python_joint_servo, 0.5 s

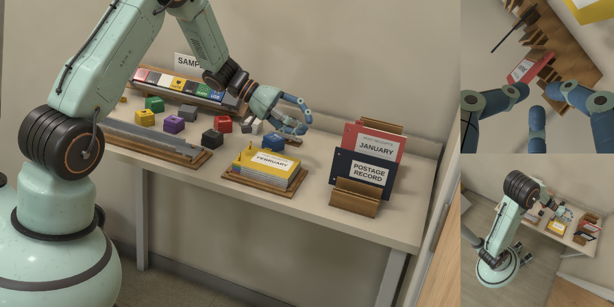R joints -8 28 107 -90 65 36, 539 -145 131, 37 -85 -37, 84 47 -26, 20, tips 0 -18 146, 16 9 147, -15 9 146. Torso joints 190. Base. Camera -449 -803 698, 64 59 -49, 70 -71 7
arm.servo_j([-0.144, 0.485, 1.864, -1.571, 1.136, 0.627])
arm.gripper.move(0.020)
arm.move_thumb(0.000, -0.018, 0.146)
arm.move_index(0.016, 0.009, 0.147)
arm.move_middle(-0.015, 0.009, 0.146)
torso.move(0.190)
base.move(0.000, 0.000, 0.000)

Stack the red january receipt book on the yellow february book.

arm.servo_j([-0.052, 0.616, 1.689, -1.617, 1.148, 0.882])
arm.move_index(0.016, 0.009, 0.146)
arm.move_middle(-0.016, 0.009, 0.146)
